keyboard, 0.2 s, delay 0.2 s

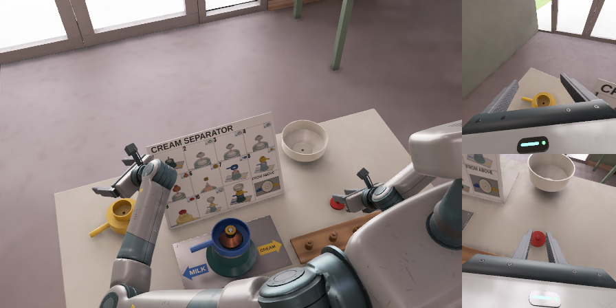R 350 1269 856, -28 77 58, 90 0 44, 36. L -368 1078 804, -67 59 45, 56 0 83, 114. Camera 2130, -1 77 63, 100 2 0

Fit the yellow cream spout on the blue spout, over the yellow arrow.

L> a3 f36 w1 x22
